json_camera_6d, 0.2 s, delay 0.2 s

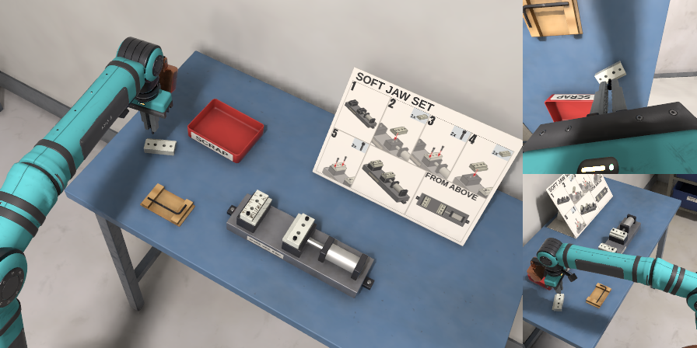R -275 -122 1417, -5 56 82, -94 -31 16, 9. Camera 1240, 5 -56 -83
{"arm": {"position": [-0.275, -0.122, 1.417], "rotation": [-0.341, 0.767, -0.543, -0.939, -0.307, 0.156], "gripper": 0.009}}

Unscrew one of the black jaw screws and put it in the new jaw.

{"arm": {"position": [-0.301, -0.109, 1.465], "rotation": [-0.361, 0.764, -0.535, -0.931, -0.328, 0.160], "gripper": 0.000}}
